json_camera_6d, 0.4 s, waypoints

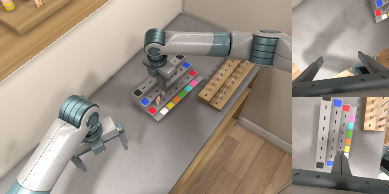R 68 -42 1032, 15 51 85, 71 55 -45, 1. L -128 183 786, 8 56 82, 88 -43 21, 128. Base. Camera 952, -8 -56 -82
{"right": {"position": [0.068, -0.042, 1.032], "rotation": [0.693, -0.664, 0.280, 0.705, 0.545, -0.453], "gripper": 0.001}, "left": {"position": [-0.128, 0.183, 0.786], "rotation": [-0.474, -0.703, 0.531, 0.876, -0.434, 0.208], "gripper": 0.128}, "base": [0.000, 0.000, 0.000]}

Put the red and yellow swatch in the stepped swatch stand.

{"right": {"position": [0.070, -0.029, 1.050], "rotation": [0.693, -0.664, 0.280, 0.706, 0.545, -0.452], "gripper": 0.000}, "left": {"position": [-0.128, 0.183, 0.786], "rotation": [-0.475, -0.702, 0.531, 0.876, -0.435, 0.208], "gripper": 0.128}, "base": [0.000, 0.000, 0.000]}
